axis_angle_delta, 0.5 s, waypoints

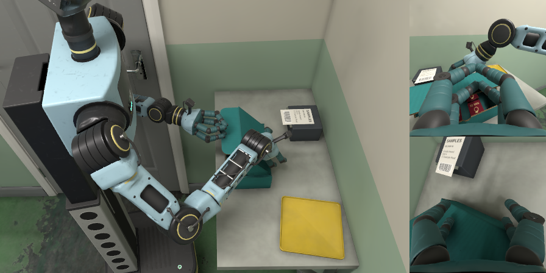R 541 -39 102, 44 45 -78, 22 -89 -40, 92, tips 18 -54 131, 19 54 131, -19 54 131, -19 -54 131. L 375 -18 212, 85 -53 -7, -53 -85 0, 0, tips 18 2 129, 19 -9 129, -19 -3 129, -19 8 129. Base. Camera 235 -720 1051, 7 63 -77, 98 -17 -5

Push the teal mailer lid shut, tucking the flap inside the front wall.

right position: -0.3 0.0 0.0; rotation: -0.36 -0.60 -0.71 1.7; gripper: 9.2; thumb: 0.0 0.0 0.0; index: 0.0 0.0 0.0; middle: 0.0 0.0 0.0; ring: 0.0 0.1 0.0
left position: 0.9 -0.1 -4.6; rotation: -0.58 -0.81 0.05 2.1; thumb: 0.0 -0.7 -0.5; index: 0.0 1.4 -0.8; middle: 0.0 1.3 -0.8; ring: 0.0 -1.3 -0.8
base: 0.0 0.0 0.0
